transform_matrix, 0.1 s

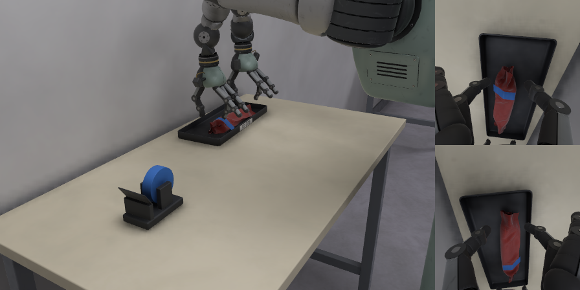R 663 -205 73, -6 -3 -100, -98 -20 6, 59, tips 0 -39 145, 23 102 129, 0 38 147, -23 102 130. L 622 11 73, -6 -1 -100, 98 21 -6, 60, tips 0 40 145, 23 -102 129, 0 -38 147, -23 -103 129. Base. Camera -249 965 510, 61 -69 -39, -75 -66 -2
right matrix: 0.204 -0.977 -0.059 0.663 -0.979 -0.203 -0.026 -0.205 0.013 0.064 -0.998 0.073; gripper: 0.059; thumb: 0.000 -0.039 0.145; index: 0.023 0.102 0.129; middle: 0.000 0.038 0.147; ring: -0.023 0.102 0.130
left matrix: -0.210 0.976 -0.063 0.622 0.978 0.210 -0.014 0.011 -0.001 -0.065 -0.998 0.073; gripper: 0.060; thumb: 0.000 0.040 0.145; index: 0.023 -0.102 0.129; middle: 0.000 -0.038 0.147; ring: -0.023 -0.103 0.129
base: 0.000 0.000 0.000

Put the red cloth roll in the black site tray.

right matrix: 0.204 -0.977 -0.061 0.662 -0.979 -0.202 -0.027 -0.212 0.014 0.065 -0.998 0.112; gripper: 0.060; ring: -0.023 0.103 0.129
left matrix: -0.211 0.975 -0.065 0.616 0.978 0.210 -0.013 0.018 0.001 -0.066 -0.998 0.112; thumb: 0.000 0.041 0.145; index: 0.023 -0.102 0.130; ring: -0.023 -0.102 0.129
